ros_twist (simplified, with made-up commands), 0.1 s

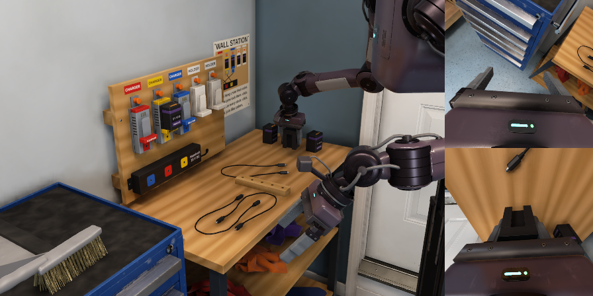R 304 -606 80, -11 -23 -97, 90 -44 0, 56. L 364 307 222, 65 -1 -76, 1 -100 1, 110. Base. Camera 406 1062 719, 10 -92 -37, -100 -9 -3

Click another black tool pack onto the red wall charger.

right_twist: {linear: {x: -0.022, y: 0.053, z: 0.014}, angular: {x: 0.00, y: 0.00, z: -0.65}}
right_gripper: {position: 0.046}
left_twist: {linear: {x: 0.000, y: 0.000, z: 0.000}, angular: {x: 0.00, y: 0.00, z: 0.00}}
left_gripper: {position: 0.110}
cmd_vel: {linear: {x: 0.000, y: 0.000}, angular: {z: 0.00}}
